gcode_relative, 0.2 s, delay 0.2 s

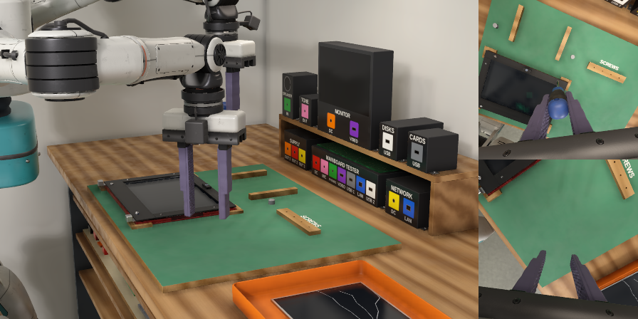R 395 -332 99, 0 0 -100, 82 -57 0, 50. L 495 -89 187, 0 0 -100, 59 -81 0, 31. Base. Camera 112 -1463 489, 28 93 -25, 96 -29 -2

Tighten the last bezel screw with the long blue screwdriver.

T2 G91 G1 X-0.5 Y0.5 Z0.0 A0.3 B0.3 C-25.1 S0.4
